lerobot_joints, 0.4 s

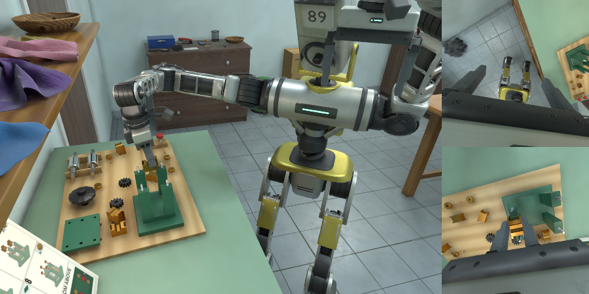R joints 120 79 -108 99 -74 103 70, 368 -408 997, -11 12 -99, 74 67 0, 26. L joints 160 4 -139 56 -17 111 -148, 392 94 1305, 0 0 -100, 0 -100 0, 110. Torso joints 366. Base. Camera 969 80 1486, -78 -35 -51, -40 91 0
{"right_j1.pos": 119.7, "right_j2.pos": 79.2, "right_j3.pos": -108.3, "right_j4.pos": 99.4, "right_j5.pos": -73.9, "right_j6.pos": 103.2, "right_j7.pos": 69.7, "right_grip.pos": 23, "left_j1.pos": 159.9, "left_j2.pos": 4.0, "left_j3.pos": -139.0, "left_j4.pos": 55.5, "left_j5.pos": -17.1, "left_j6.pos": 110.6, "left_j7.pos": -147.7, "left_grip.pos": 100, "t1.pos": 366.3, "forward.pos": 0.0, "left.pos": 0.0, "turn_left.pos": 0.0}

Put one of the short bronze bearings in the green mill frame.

{"right_j1.pos": 118.6, "right_j2.pos": 79.5, "right_j3.pos": -108.7, "right_j4.pos": 99.7, "right_j5.pos": -74.5, "right_j6.pos": 101.8, "right_j7.pos": 69.5, "right_grip.pos": 0, "left_j1.pos": 159.8, "left_j2.pos": 4.0, "left_j3.pos": -139.0, "left_j4.pos": 55.4, "left_j5.pos": -17.1, "left_j6.pos": 110.6, "left_j7.pos": -147.8, "left_grip.pos": 100, "t1.pos": 366.3, "forward.pos": 0.0, "left.pos": 0.0, "turn_left.pos": 0.0}
